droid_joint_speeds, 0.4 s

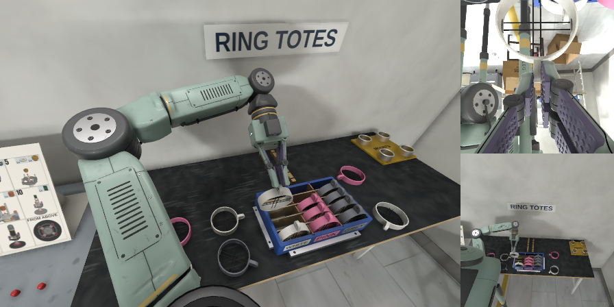R joints -30 112 84 101 17 105 -77, 484 -194 233, -78 0 -63, -3 -100 4, 7. Torso joints 609. Base. Head -13 40. Camera 239 -19 548, 75 -17 -64, -22 -97 0

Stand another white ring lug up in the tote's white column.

[0.27, -0.10, 0.11, -0.16, -0.24, -0.10, -0.16, 1.00, 0.000, 0.000, 0.000, 0.000, 0.00, 0.00]
